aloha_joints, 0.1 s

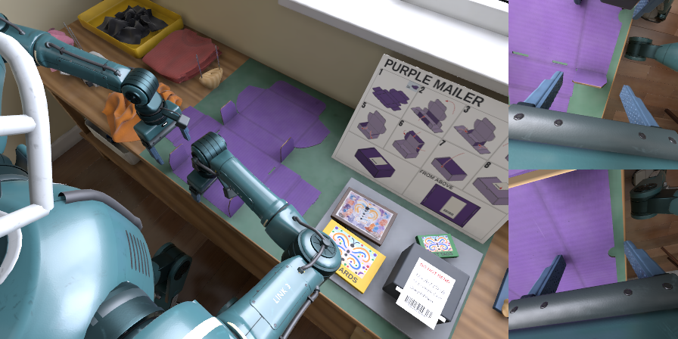R joints 57 7 -82 94 -120 84 -8, 366 90 742, -1 21 -98, -100 0 1, 90. L joints 101 57 -117 123 87 -67 -26, 367 210 814, 1 -10 -100, -100 1 -1, 88. Torso joints 317. Base. Camera 147 -280 1480, 38 35 -85, 63 -78 -4
[1.754, 1.003, -2.043, 2.153, 1.515, -1.161, -0.456, 0.80, 1.002, 0.124, -1.423, 1.636, -2.097, 1.460, -0.131, 0.82, 0.317, 0.000, 0.000, 0.000]

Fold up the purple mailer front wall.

[1.737, 0.993, -2.050, 2.142, 1.498, -1.151, -0.458, 0.80, 0.991, 0.120, -1.423, 1.599, -2.073, 1.449, -0.164, 0.83, 0.316, 0.000, 0.000, 0.000]
